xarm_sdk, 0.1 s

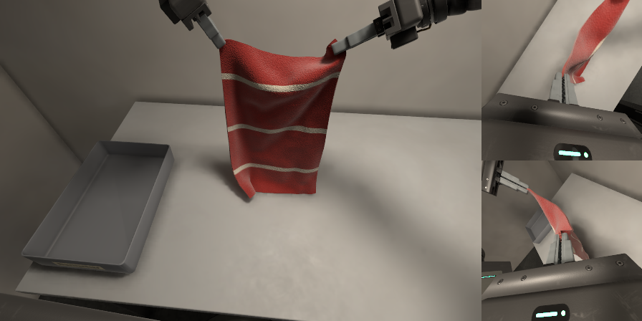R 601 -115 423, 10 79 -60, 83 -40 -38, 3. L 599 124 426, 32 -43 -85, -90 -41 -13, 3. Base. Head 8 50. Camera 126 10 622, 64 9 -77, 14 -99 0
right.set_servo_cartesian([601.5, -114.9, 423.1, -147.4, -44.8, 40.3])
right.set_gripper_position(21)
left.set_servo_cartesian([598.8, 124.1, 425.5, -171.1, -31.1, -70.0])
left.set_gripper_position(21)
base.move(0.0, 0.0, 0.0)
head.move(8.1, 49.9)

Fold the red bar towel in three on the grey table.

right.set_servo_cartesian([629.2, -118.1, 444.9, -149.9, -46.6, 42.6])
right.set_gripper_position(1)
left.set_servo_cartesian([625.9, 124.0, 447.2, -168.3, -32.0, -72.0])
left.set_gripper_position(42)
